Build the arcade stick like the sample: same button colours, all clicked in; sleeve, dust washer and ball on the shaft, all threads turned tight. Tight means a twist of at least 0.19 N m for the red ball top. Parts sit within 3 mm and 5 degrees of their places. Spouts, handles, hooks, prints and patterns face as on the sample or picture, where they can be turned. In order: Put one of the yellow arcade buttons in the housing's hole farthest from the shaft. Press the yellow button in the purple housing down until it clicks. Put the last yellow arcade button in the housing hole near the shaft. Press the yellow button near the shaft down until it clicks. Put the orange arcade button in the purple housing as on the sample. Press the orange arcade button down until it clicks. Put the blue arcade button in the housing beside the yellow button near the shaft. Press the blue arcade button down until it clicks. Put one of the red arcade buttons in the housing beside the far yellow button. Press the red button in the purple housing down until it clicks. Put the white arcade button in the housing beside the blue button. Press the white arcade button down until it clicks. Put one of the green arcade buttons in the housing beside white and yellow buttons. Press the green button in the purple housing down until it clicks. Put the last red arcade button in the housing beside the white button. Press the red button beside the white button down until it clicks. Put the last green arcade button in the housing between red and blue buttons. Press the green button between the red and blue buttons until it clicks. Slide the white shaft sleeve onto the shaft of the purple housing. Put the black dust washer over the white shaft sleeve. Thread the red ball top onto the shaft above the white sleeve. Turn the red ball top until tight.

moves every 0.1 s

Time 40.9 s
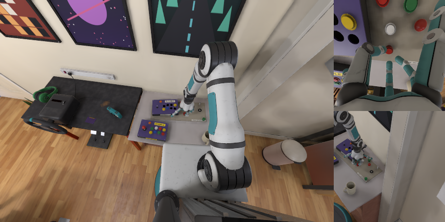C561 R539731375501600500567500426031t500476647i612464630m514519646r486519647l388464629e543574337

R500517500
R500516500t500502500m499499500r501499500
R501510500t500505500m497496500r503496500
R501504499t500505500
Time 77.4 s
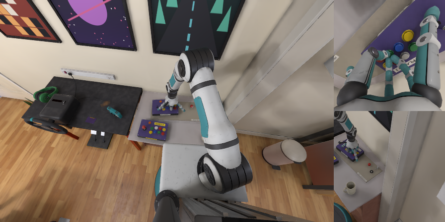C560 R510729386500600500505500600005t500490644i600468640m507508644r493508644l396466637e526579338

R501515498
R501506498
R501496498t500511494i500499500l502501501
R502492499t500507496i503499498m496495497r505495497l498499498
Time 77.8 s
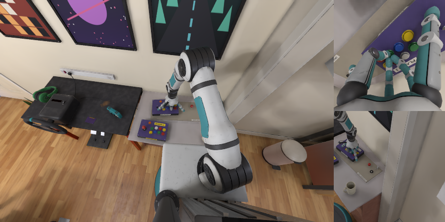C561 R511728385500600500505500600005t500490645i601467639m507509645r493508645l401468641e527578335

R505489500t500499499i508497493m500500499r500501499l495499496
R516490503501496500500t500494501m502504501r497505501l488496490
R529496505500492500500t500490504i507498494m503507503r497507503
R541499509500488500500m502505502l490497492
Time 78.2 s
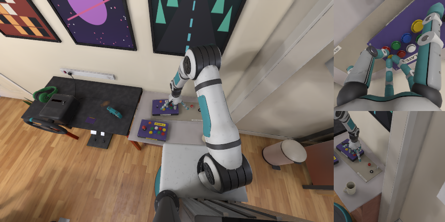C561 R519726387500600500497500600014t500485646i605466636m509512646r491512646l396466637e531576336

R548499511500485500500
R550499511500483500500i504499497l496499496
R551499511500483500500i504499496l496499497
R551499512500484500500l496499496
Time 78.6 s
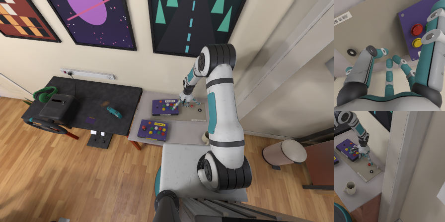C561 R540726392499600500472500596016t500483647i608465633m510513646r491513647l393465634e544576338

R551500512500484500500i505498495l493497493
R551500511500483499500l494498494
R551500511501483499500l495498496
R548501511501485500500l498499498
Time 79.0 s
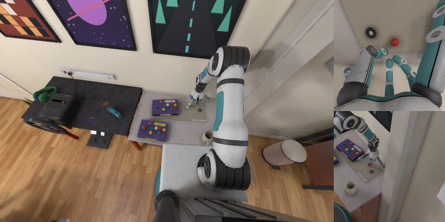C561 R562726398499600500450500587016t500483647i613463629m510513646r491513647l389464631e556579340

R543504509500486500500l497499497
R530506506500490499500
R516507503500495499500l499500499
R506505501
